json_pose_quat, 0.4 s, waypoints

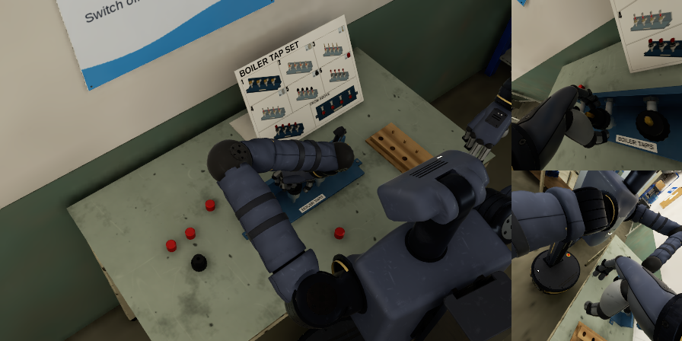R 230 -330 1092, 0 0 -100, -34 94 0, 53, tips 15 13 124, 24 81 125, 6 81 125, -10 40 66, -22 39 60. L 455 52 905, 0 1 -100, -70 -71 0, 50, tips 15 -14 124, 24 -79 125, 6 -79 126, -10 -40 66, -21 -39 60. Base. Camera -253 512 2139, 53 -25 -81, -43 -90 0
{"right": {"position": [0.230, -0.330, 1.092], "rotation": [0.001, 0.173, -0.985, -0.002], "gripper": 0.053, "thumb": [0.015, 0.013, 0.124], "index": [0.024, 0.081, 0.125], "middle": [0.006, 0.081, 0.125], "ring": [-0.010, 0.040, 0.066], "little": [-0.022, 0.039, 0.060]}, "left": {"position": [0.455, 0.052, 0.905], "rotation": [0.003, -0.925, 0.380, 0.001], "gripper": 0.050, "thumb": [0.015, -0.014, 0.124], "index": [0.024, -0.079, 0.125], "middle": [0.006, -0.079, 0.126], "ring": [-0.010, -0.040, 0.066], "little": [-0.021, -0.039, 0.060]}, "base": [0.000, 0.000, 0.000]}

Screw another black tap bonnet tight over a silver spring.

{"right": {"gripper": 0.054, "little": [-0.021, 0.039, 0.060]}, "left": {"rotation": [0.003, -0.938, 0.346, 0.001], "gripper": 0.035, "thumb": [0.015, -0.021, 0.124], "index": [0.024, -0.070, 0.125], "middle": [0.006, -0.071, 0.126]}}
